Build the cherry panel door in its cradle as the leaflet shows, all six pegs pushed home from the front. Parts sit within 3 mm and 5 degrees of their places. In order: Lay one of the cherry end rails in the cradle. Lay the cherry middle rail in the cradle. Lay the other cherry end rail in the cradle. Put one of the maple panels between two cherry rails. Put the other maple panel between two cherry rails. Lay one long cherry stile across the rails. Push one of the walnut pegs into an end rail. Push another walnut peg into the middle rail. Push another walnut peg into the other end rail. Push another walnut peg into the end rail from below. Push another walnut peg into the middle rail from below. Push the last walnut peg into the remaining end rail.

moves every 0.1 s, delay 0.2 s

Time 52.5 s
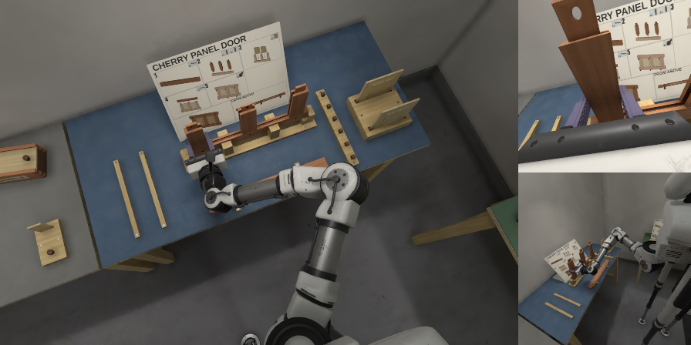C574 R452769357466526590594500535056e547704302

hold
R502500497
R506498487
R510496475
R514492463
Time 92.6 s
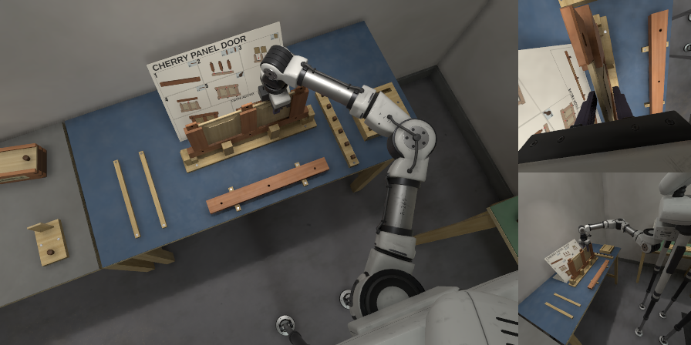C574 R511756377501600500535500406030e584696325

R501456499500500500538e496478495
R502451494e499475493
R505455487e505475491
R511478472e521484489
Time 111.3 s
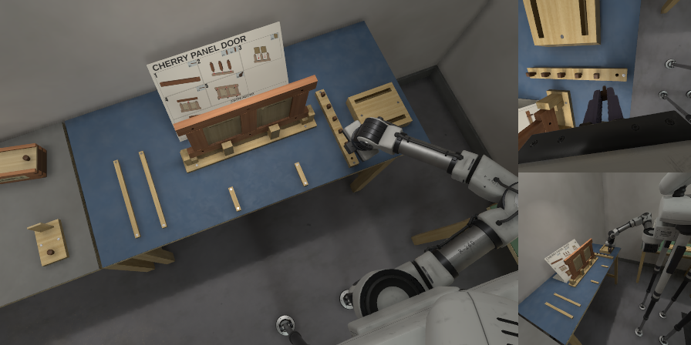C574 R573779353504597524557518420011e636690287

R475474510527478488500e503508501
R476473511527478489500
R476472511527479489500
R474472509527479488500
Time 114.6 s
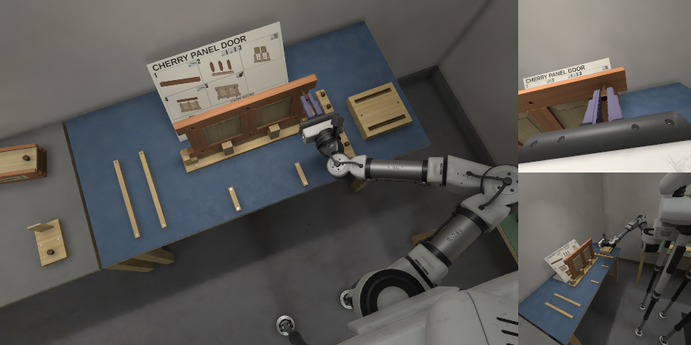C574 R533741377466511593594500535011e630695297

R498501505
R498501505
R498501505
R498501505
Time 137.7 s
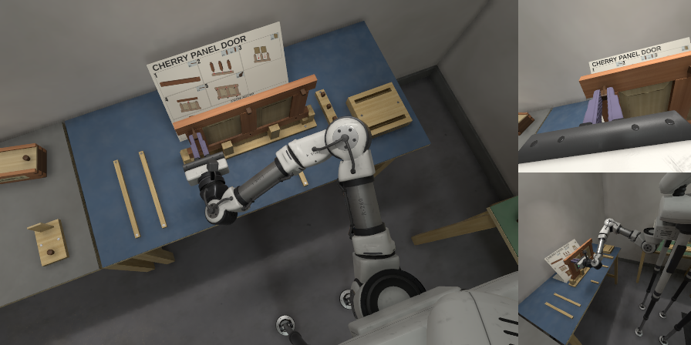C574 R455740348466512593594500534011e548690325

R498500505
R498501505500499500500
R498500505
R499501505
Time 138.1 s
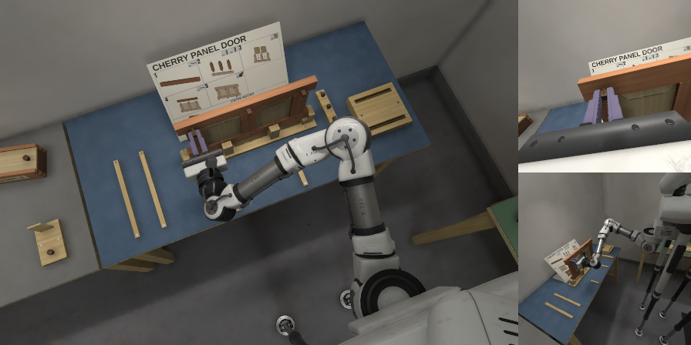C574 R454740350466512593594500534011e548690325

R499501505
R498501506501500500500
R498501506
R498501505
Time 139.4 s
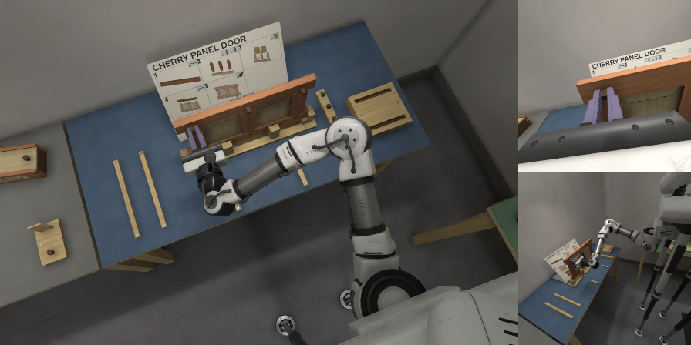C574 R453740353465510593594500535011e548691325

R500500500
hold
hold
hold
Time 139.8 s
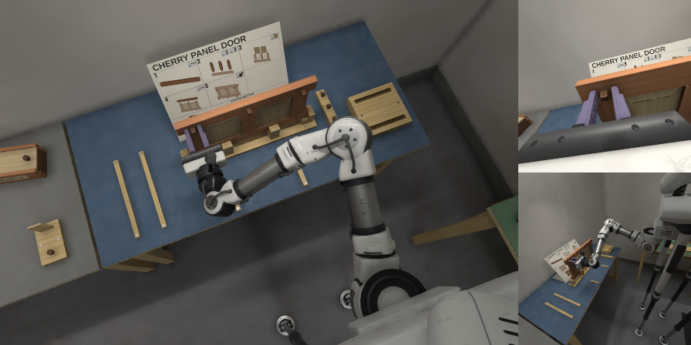C574 R454741353465511593594500535026e548691325

R504500491
R510500482500500500504
R523504479496503502500e508499501
R537509484492506504500e520501503
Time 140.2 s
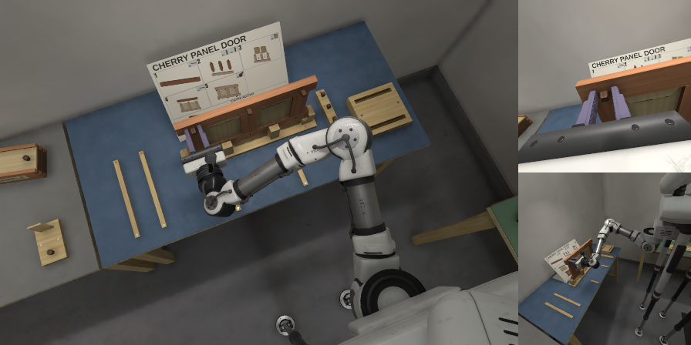C574 R454740352465511593594500535026e548691325

R549514498488509506500e536505505
R556517511485511507500e549508505
R558518518483513507500
R558518517483512507500
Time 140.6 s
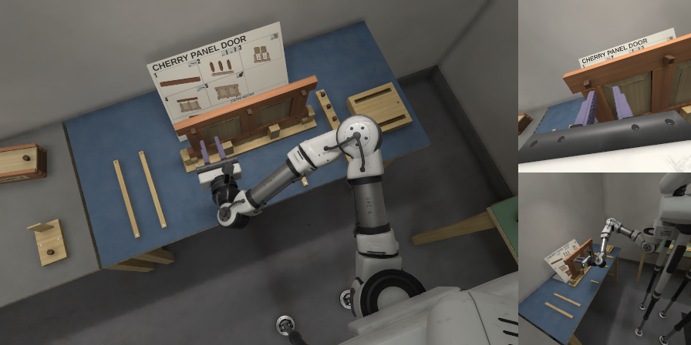C574 R471745346473521594596510526030e562692327

R558519517483512508500
R558519517483512508500e563509489
R558519517483512508500e560506483
R557518516483512507500
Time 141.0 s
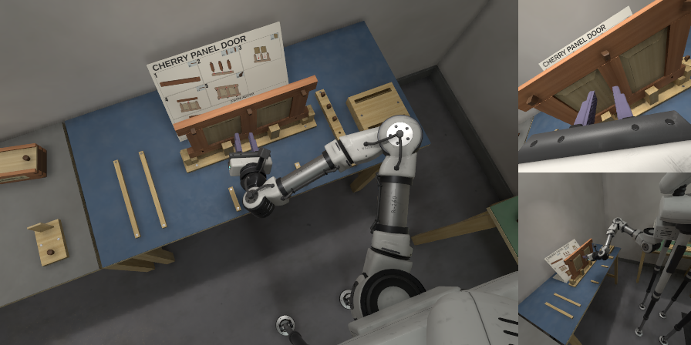C574 R491751353484539591597522508030e581695326

R557518516483512507500
R557518515483512508500
R557518515483512508500
R557518515483512508500
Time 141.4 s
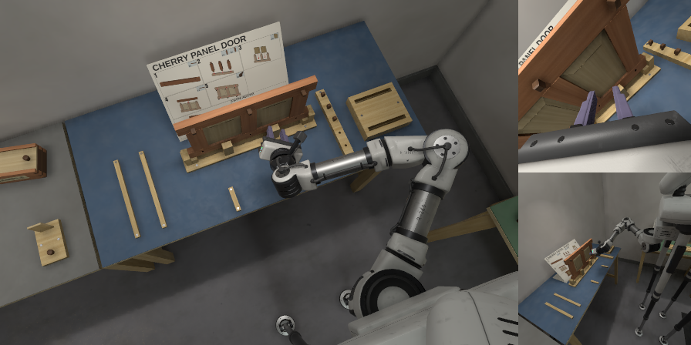C574 R515759359493558581594532485030e605698318

R556518515483512507500
R556518515482512507500e533504470
R555518515482512508500e529503471
R554518516482513508500
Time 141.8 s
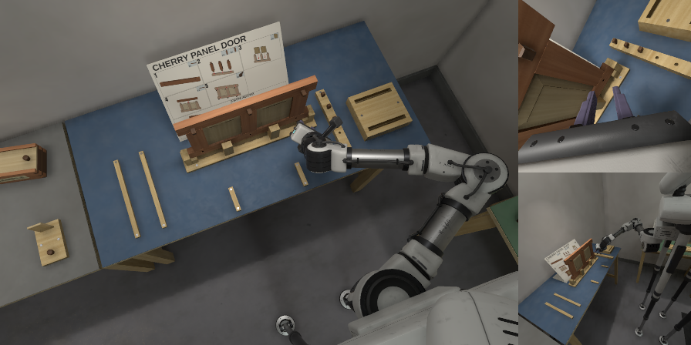C574 R539766365498576565585536461030e625702305

R549522518479515509500
R541525521476517511500
R527528522474518512500
R512528523473518512500
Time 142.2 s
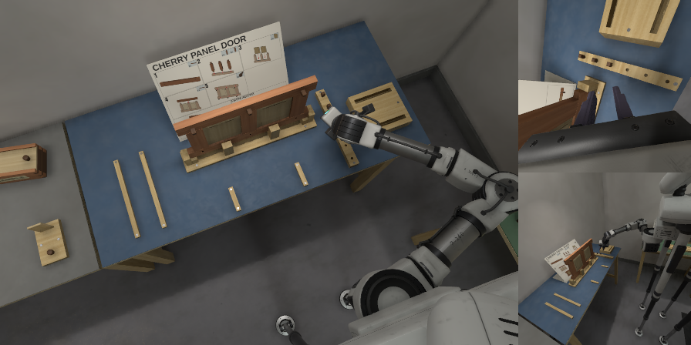C574 R560774372499590543571531437030e634705296

R500527522474517511500
R496524520477516510500
R496518515483513508500
R497512510489509505500
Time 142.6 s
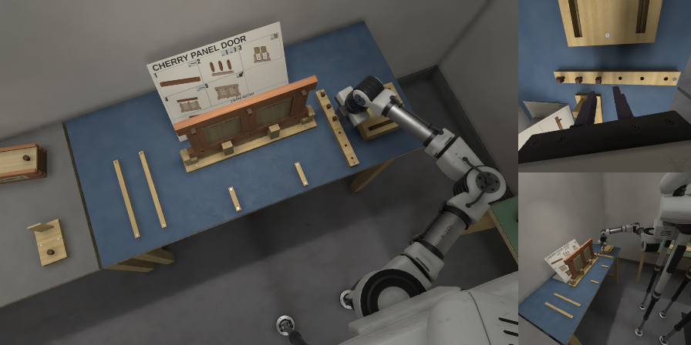C574 R567787382487599505545510411030e624719307

R499506505494504502500
hold
hold
hold
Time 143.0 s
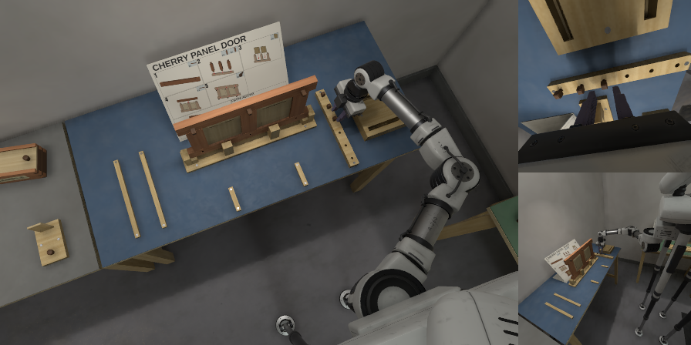C574 R566791385480598492535500406030e619722311

hold
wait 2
R500508500e500501499
R500515500501500499500e500503499
R500518500e499505500
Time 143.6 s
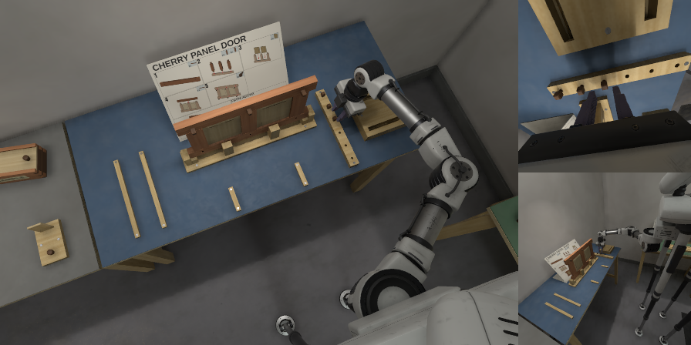C574 R566791385481598492535499406030e618722311

R500516500
R500509500
hold
hold
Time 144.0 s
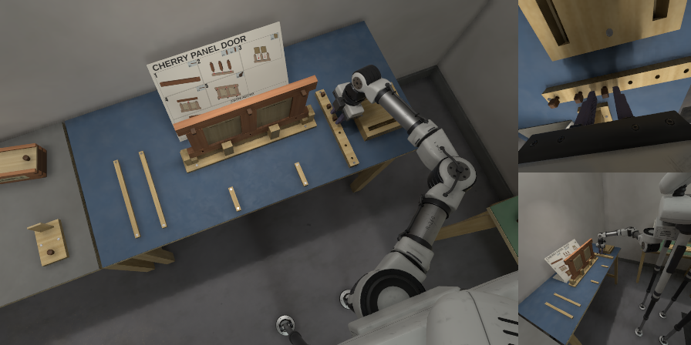C574 R566798385482598493535500406030e618725311

R500501500500500500470
hold
hold
hold
hold
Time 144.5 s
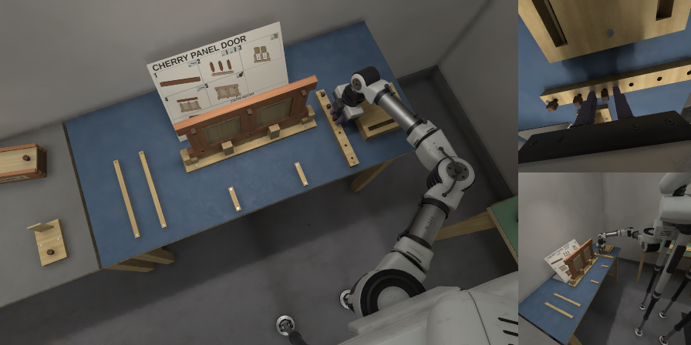C574 R566799385482598493535500406030e618725311

hold
hold
hold
hold
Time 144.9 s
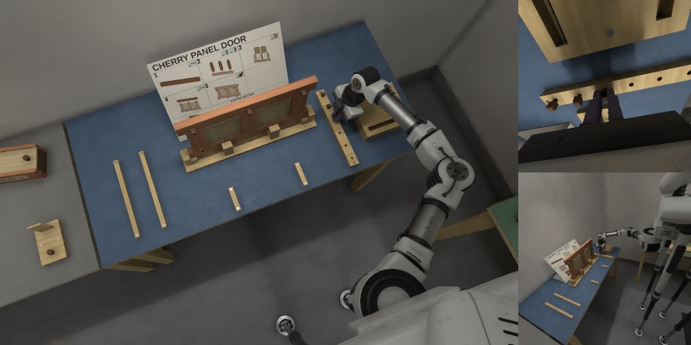C574 R566799385482598493535500406011e618725311

hold
R500489500
R500478499501500500500
R502469494506496497500
R504470488513490494500e522475483
R505478481520485491500e529472475
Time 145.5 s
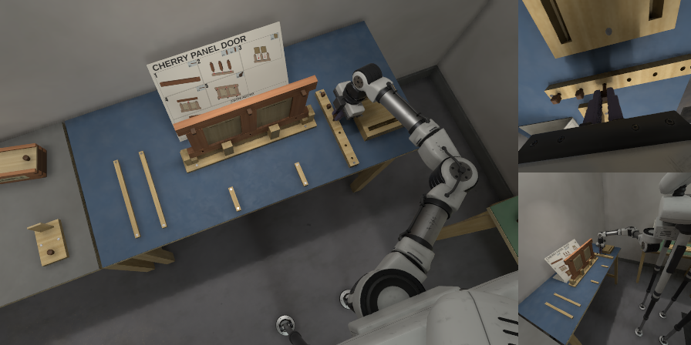C574 R566791384483598496537502407011e620721309

R503489477524481489500e530477471
R493497473526479488500
R479497473527479488500
R462499474525481489500
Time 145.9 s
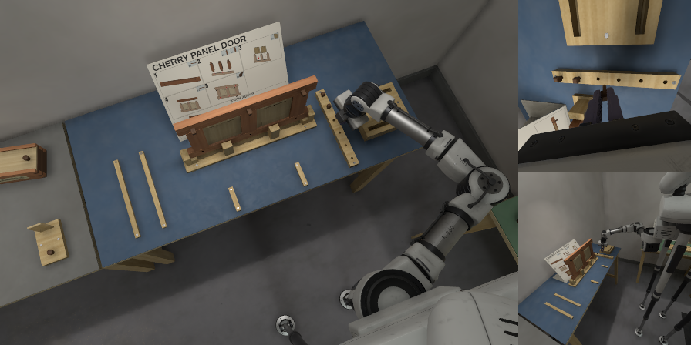C574 R568785377494598520557520420011e629713301

R450500476522483490500
R444501479519485491500
R443501481518486492500
R442501481517487492500
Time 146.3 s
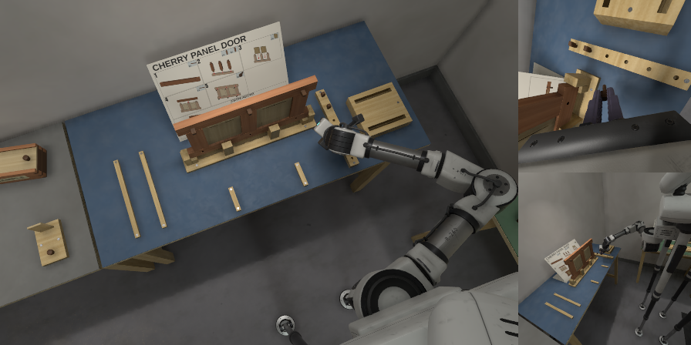C574 R551785367499586551579532448011e631710299

R442501481517487492500
R442501481517487492500
R442501480517487492500
R441501480517487493500
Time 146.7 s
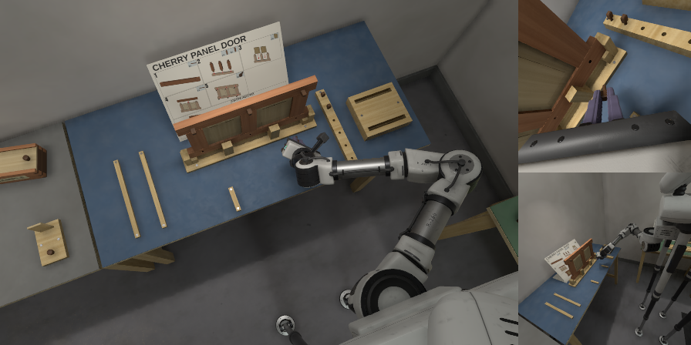C574 R528785359496572570590532472011e618714312

R441501480516487493500e435509527
R441501480516487492500e432507523
R441500479517487492500e430509517
R441500479517487492500
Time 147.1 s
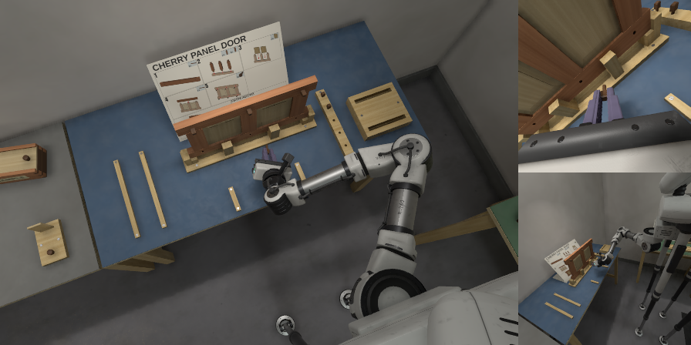C574 R500786350488552585597524499011e586720326

R441500479517487492500
R441501478517487492500
R442501480516487493500
R449502491513489494500
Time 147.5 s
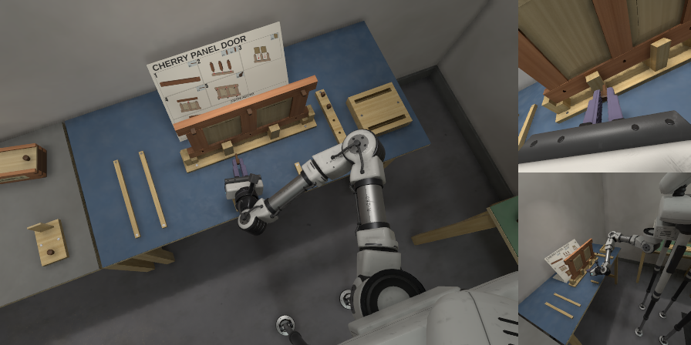C574 R476786341476532592597511522011e558724329

R458504504509492496500
R473505514505495498500
R486505517
R495503512
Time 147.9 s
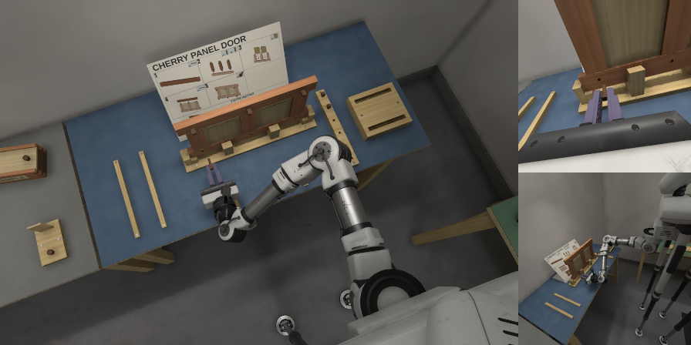C574 R458787341467521592594500534011e542726326

R499501505
hold
hold
hold
hold
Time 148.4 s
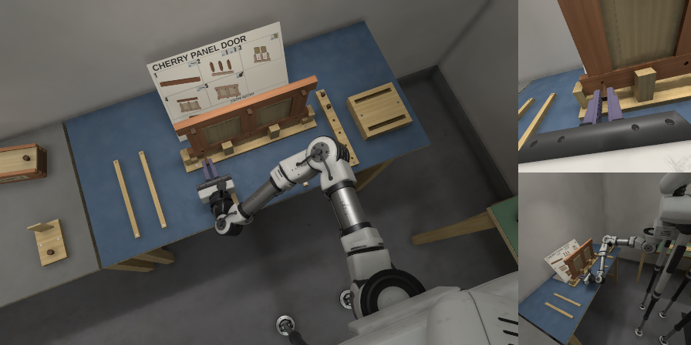C574 R457788345466521592594500534011e543726326

hold
R500500501
R499500502
R498499502
R498499502
R498499503e498496500
R498499505
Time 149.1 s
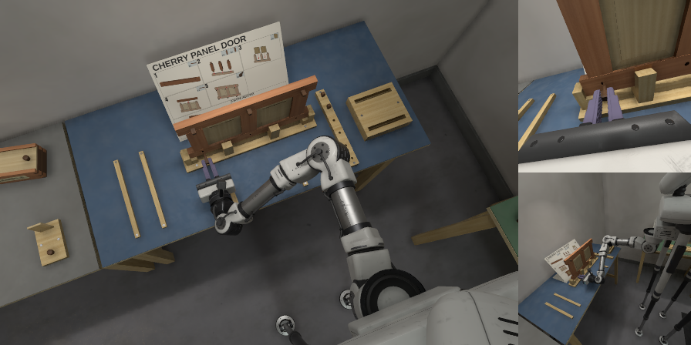C574 R457788345466521592594500534011e543726326

R498499505
R498500506
R498500506
R498500507
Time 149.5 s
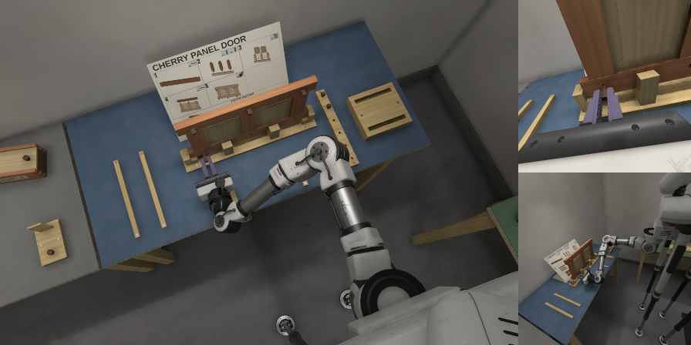C574 R456787347466521592594500534011e542725326

R498500506501500499500
R498500506
R498500506
R498500506
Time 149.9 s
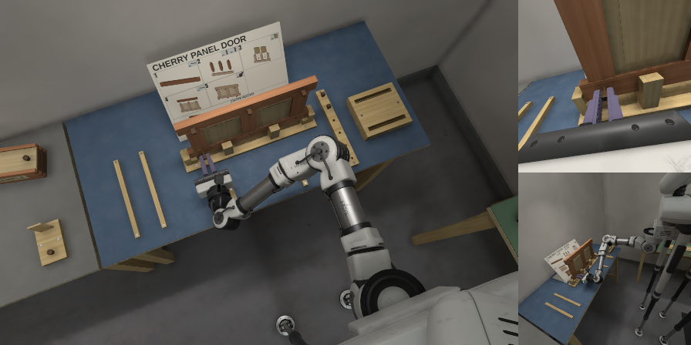C574 R455787349466521592594500535011e542724326

R498500506
R498500506
R499500505
hold
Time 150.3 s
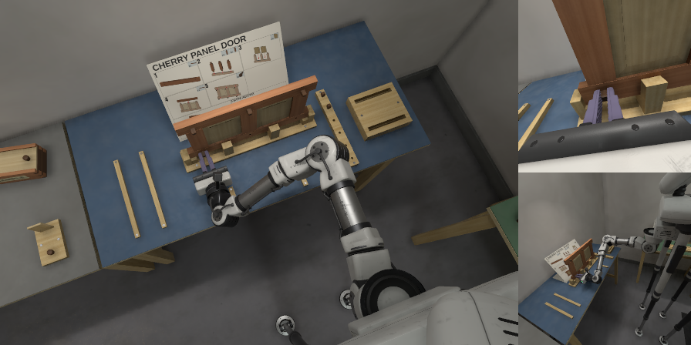C574 R454787352466520592594499535011e542724326

hold
R500500500
hold
hold
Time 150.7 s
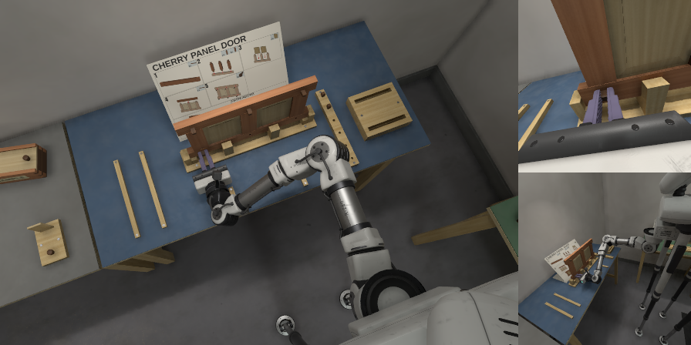C574 R454787352466520592594499535011e542724326

hold
R500500501500500500515
hold
hold
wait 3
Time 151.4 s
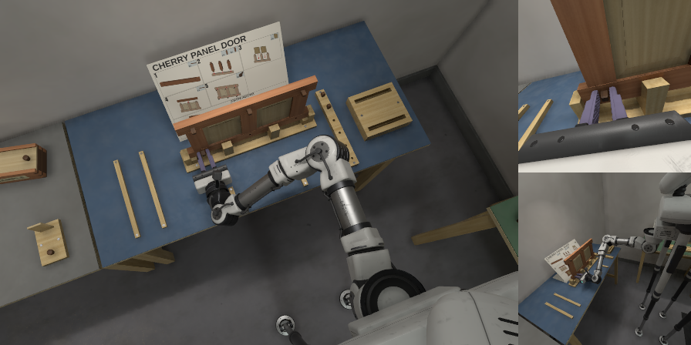C574 R454787352466520592594499535026e542724326

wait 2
R503500491
R509500483500500500504
R521500477498502501500
R533500479494505503500
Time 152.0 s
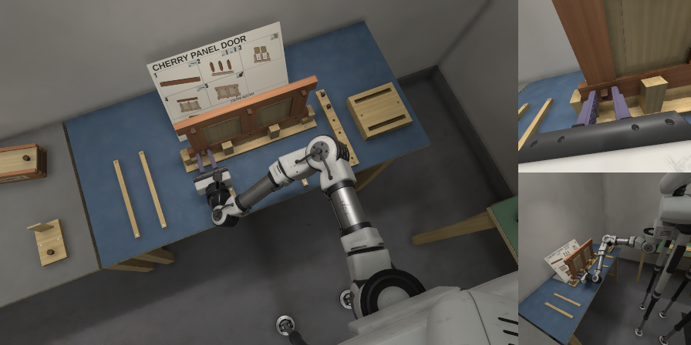C574 R455787350466520592594499535026e542724326

R546499493489509505500
R554498509486511506500e552494507
R559499518484513507500e561490505
R559499519484513508500
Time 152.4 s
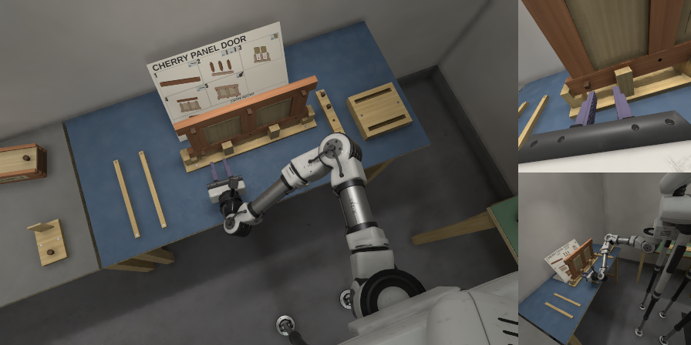C574 R469787344473529592596507527030e551725328

R558499519484513508500
R558498518484513507500
R558498517484513507500
R558499517484512507500
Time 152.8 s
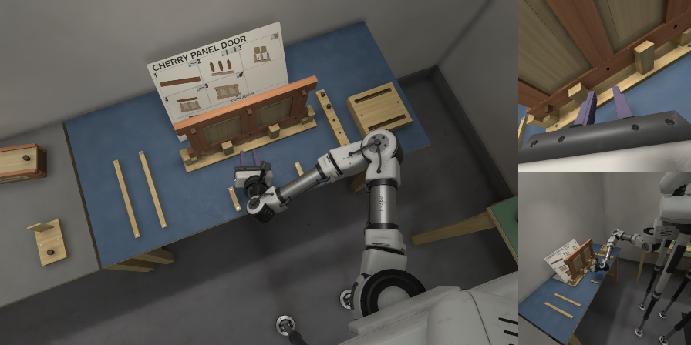C574 R493787352484547587597522506030e576722328

R557499517484512507500e560485476
R557498517484513507500e555484474
R557498516484513508500e551484470
R557499516484513508500e550485467
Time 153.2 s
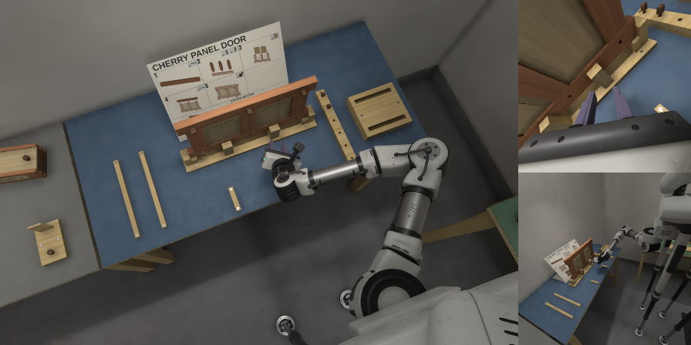C574 R520786359494567574593531479030e608716318

R557498517484512507500e542487467
R556498516484512507500e536487468
R555498516483512507500e529488471
R554498518482513508500e523490475
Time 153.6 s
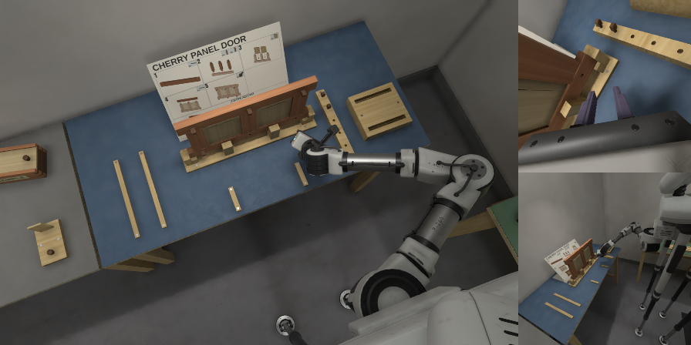C574 R541786365498580560585533459030e622711308

R549501524480516509500
R541503530477518510500
R523507537475519512500
R507509541474520512500
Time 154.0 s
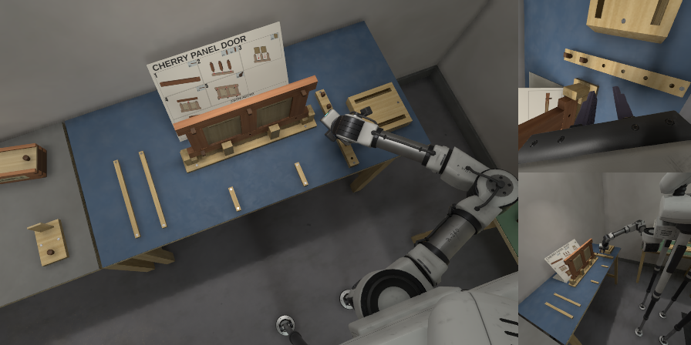C574 R562785374498593538570528434030e632708298

R494511542475519511500
R489510539478517510500
R490508530483513508500
R493505521489509505500
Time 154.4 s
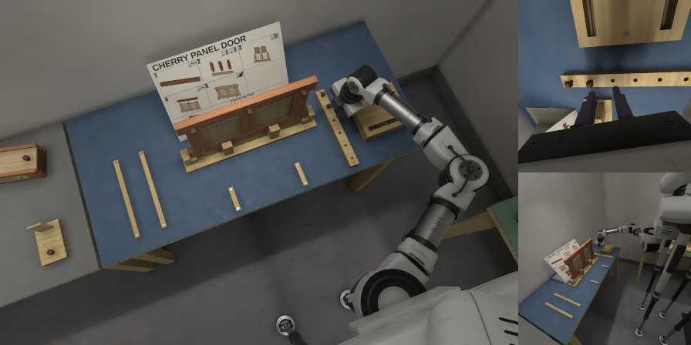C574 R564789390487599505546510412030e621715309

R497503511495505502500
hold
hold
R501500500
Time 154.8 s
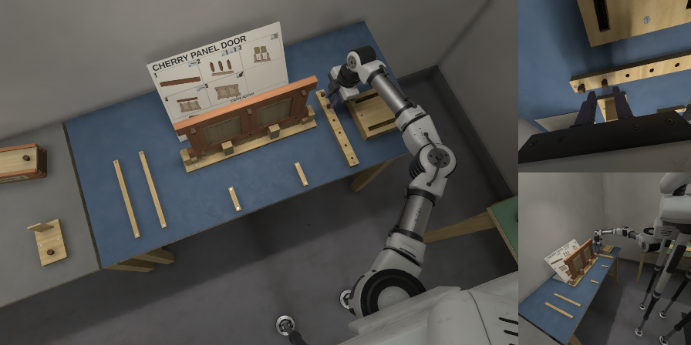C574 R562791397481598493535500406030e606722319

hold
hold
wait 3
R500509499e500500500
R500517498499500499500
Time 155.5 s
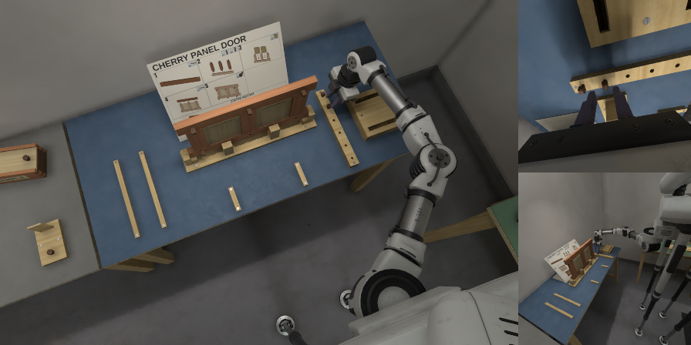C574 R562791397481598493535500406030e606721319

R499520498
R499517500
R501511500
R501504500
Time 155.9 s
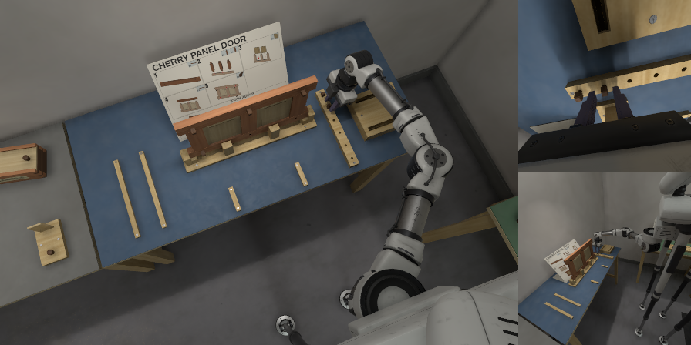C574 R562797397482598492535499406030e605723319

hold
R500500500500500500470
hold
hold
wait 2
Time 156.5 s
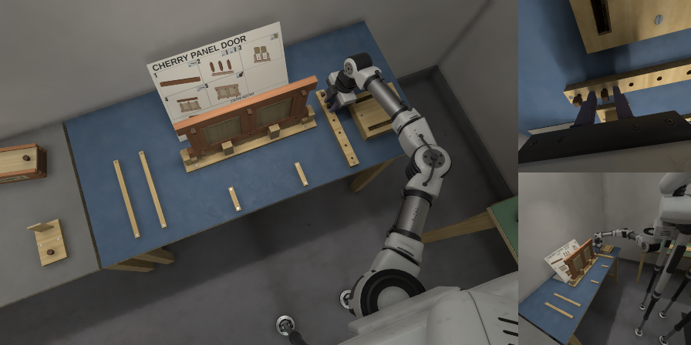C574 R562799397482598492535499406030e605725319

hold
hold
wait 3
R500490500
R500480498501499500500
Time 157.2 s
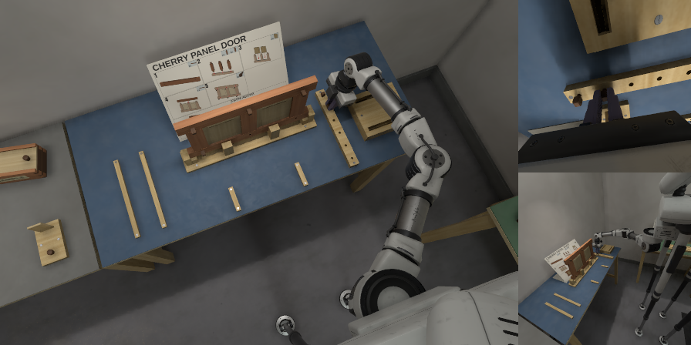C574 R562799397482598492535499406011e605725319

R503470492505497498500
R506468484509493496500e530473484
R509477473515488493500
R511489464520484491500
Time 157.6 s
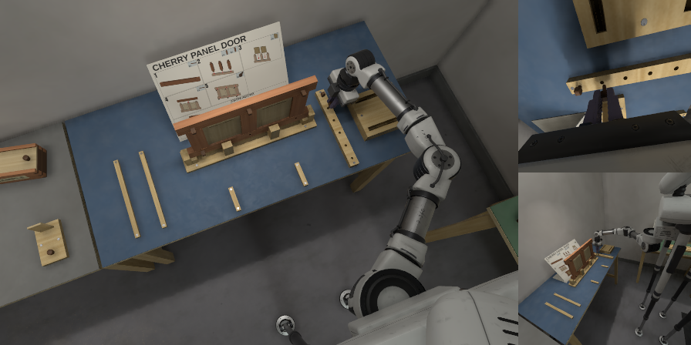C574 R562790395484599496538503407011e609721317

R508497459523482490500
R502498460524481489500
R488498464525480488500e521479475
R476499469525480488500e510487487
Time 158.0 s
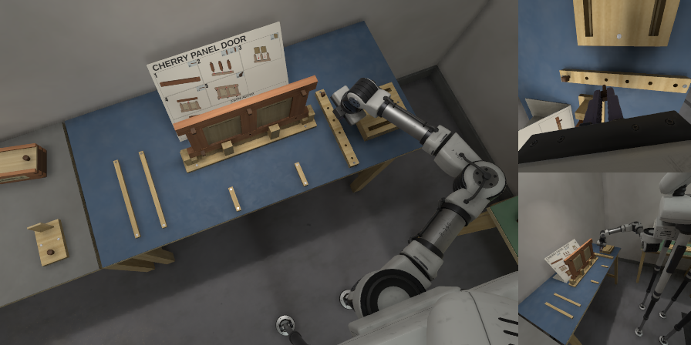C574 R566785381495597523559521422011e627711304

R463501474524480489500e500497500
R454501479524480489500
R448502482524480489500
R445501484525481489500
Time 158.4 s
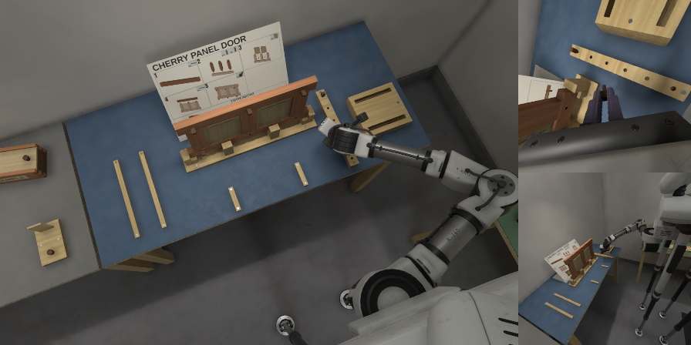C574 R555785368499584554581532452011e632706297

R445500483525481490500
R445499482525481490500
R445499482525481489500
R444500481525481489500
